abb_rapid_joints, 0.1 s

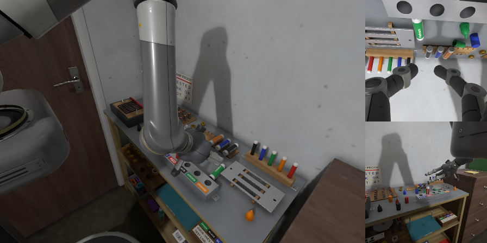R joints -2 55 -31 138 -13 -79 -43, 532 -152 147, 73 5 -68, -2 100 4, 28, tips 0 -27 176, 30 125 157, 0 24 178, -30 125 157. Torso joints 910. Base. Camera 145 -430 584, 57 61 -55, 74 -67 2
MoveAbsJ [-1.7,54.8,-31.2,137.8,-12.8,-78.7,-42.8], vmax, fine, tool0;
g_MoveTo 27.5;
Set_thumb [0.0,-26.5,175.6];
Set_index [30.3,125.1,156.6];
Set_middle [0.0,24.3,178.2];
Set_ring [-30.3,125.1,156.6];
Set_torso [910.3];
Set_base [0.0,0.0,0.0];

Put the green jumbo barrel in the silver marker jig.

MoveAbsJ [-6.7,52.6,-35.3,133.2,-27.3,-61.9,-36.4], vmax, fine, tool0;
g_MoveTo 27.6;
Set_thumb [0.0,-26.7,175.6];
Set_index [30.3,125.0,156.6];
Set_middle [0.0,24.9,177.5];
Set_ring [-30.3,125.0,156.7];
